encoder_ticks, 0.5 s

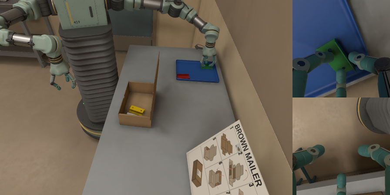R joints 96 35 -105 114 -118 93 114, 442 -140 141, 0 0 -100, -45 90 0, 64, tips 0 -40 147, 34 20 146, -34 20 147. L joints 60 79 -87 46 -103 76 107, 317 778 28, -1 12 -99, -95 31 5, 28, tips 0 23 147, 19 -11 147, -18 -11 147. Torso joints 387. Base. Camera 1266 93 802, -68 17 -72, 24 97 0
3141,2444,859,3347,705,3108,3351,64,0,-40,147,34,20,146,-34,20,147,2734,2950,1058,2569,880,2909,3264,28,0,23,147,19,-11,147,-18,-11,147,387,0,0,2048

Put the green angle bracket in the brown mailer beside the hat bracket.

3141,2443,859,3346,705,3109,3351,64,0,-40,147,35,20,147,-34,20,147,2721,2937,1059,2548,894,2898,3258,28,0,22,147,20,-12,147,-19,-11,147,387,0,0,2048
